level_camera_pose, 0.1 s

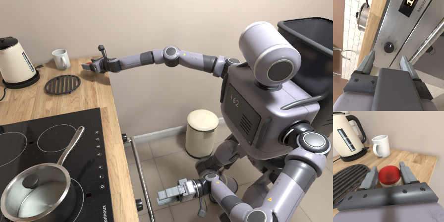R -433 621 1123, -83 24 51, 52 0 85, 61. L -22 785 418, -96 1 -29, -6 97 24, 75. Camera 1593, 0 65 76, 100 0 0
R392655531417524551552500585061 L494696354404501471494597524075

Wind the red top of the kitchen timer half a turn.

R391661531423527558560499580051 L494697355404501471494597524075
